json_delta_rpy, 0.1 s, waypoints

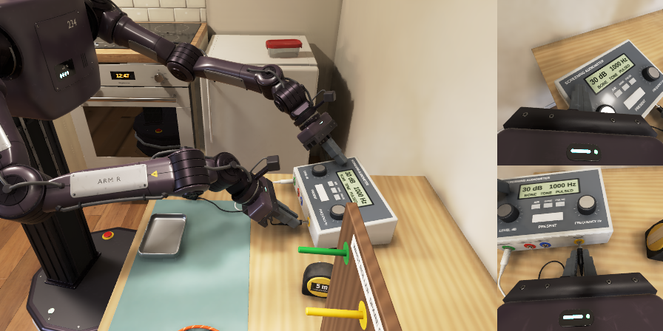R 726 -166 34, 71 22 -66, 30 -95 1, 11. L 826 30 84, 72 -29 -63, -38 -93 0, 0. Camera 754 -766 581, -17 81 -56, 98 21 0

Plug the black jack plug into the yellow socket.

{"right": {"position": {"x": 14.9, "y": 3.7, "z": -0.3}, "rotation": {"roll": 0.5, "pitch": -0.6, "yaw": 0.3}, "grip": 0.00}, "left": {"position": {"x": -0.5, "y": -0.2, "z": -7.3}, "rotation": {"roll": 0.4, "pitch": 0.9, "yaw": -0.4}}}
